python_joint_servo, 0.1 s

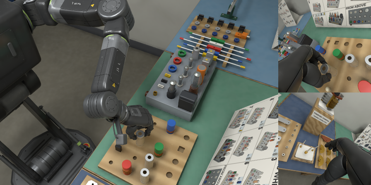R joints 116 75 -90 116 -104 85 -128, 444 -353 247, 0 0 -100, 98 -19 0, 96, tips 15 -12 123, 21 106 124, 4 106 125, -13 107 122, -28 104 102. L joints 102 13 -109 83 72 -95 124, 546 93 88, 0 0 -100, -57 -82 0, 12, tips 15 -27 124, 16 -63 125, 6 -45 63, -10 -42 56, -22 -42 51. Torso joints 302. Base. Camera 773 -259 807, -35 54 -77, 84 54 -1
right.servo_j([2.016, 1.301, -1.575, 2.032, -1.811, 1.478, -2.227])
right.gripper.move(0.096)
right.move_thumb(0.015, -0.012, 0.123)
right.move_index(0.021, 0.106, 0.124)
right.move_middle(0.004, 0.106, 0.125)
right.move_ring(-0.013, 0.107, 0.122)
right.move_little(-0.028, 0.104, 0.102)
left.servo_j([1.786, 0.233, -1.904, 1.455, 1.248, -1.665, 2.173])
left.gripper.move(0.012)
left.move_thumb(0.015, -0.027, 0.124)
left.move_index(0.016, -0.063, 0.125)
left.move_middle(0.006, -0.045, 0.063)
left.move_ring(-0.010, -0.042, 0.056)
left.move_little(-0.022, -0.042, 0.051)
torso.move(0.302)
base.move(0.000, 0.000, 0.000)

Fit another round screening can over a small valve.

right.servo_j([1.994, 1.307, -1.590, 2.041, -1.829, 1.454, -2.218])
left.servo_j([1.809, 0.239, -1.880, 1.449, 1.266, -1.689, 2.142])
left.gripper.move(0.000)
left.move_thumb(0.018, -0.049, 0.117)
left.move_index(0.019, -0.042, 0.117)
left.move_ring(-0.011, -0.042, 0.056)
torso.move(0.312)
